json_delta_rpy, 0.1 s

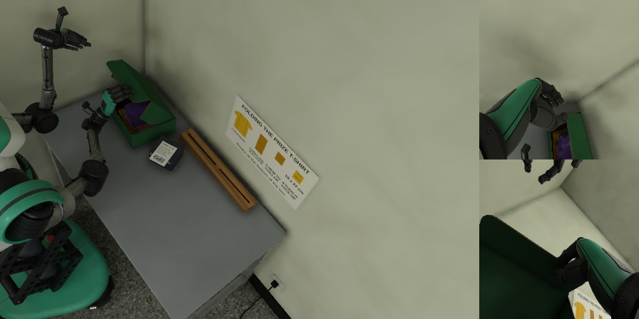R 601 128 299, 98 -14 12, -12 3 99, 0, tips 15 39 124, 19 51 125, 4 52 124, -13 52 122, -28 55 110. L 544 311 433, 75 -22 -62, -6 -96 27, 20, tips 15 -29 124, 21 -64 125, 4 -65 125, -12 -65 121, -28 -68 110. Base. Camera -18 -817 1534, 50 27 -82, 70 -69 19

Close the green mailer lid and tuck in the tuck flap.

{"right": {"position": {"x": -0.2, "y": 0.0, "z": -0.3}, "rotation": {"roll": 0.1, "pitch": 0.1, "yaw": 0.0}}}
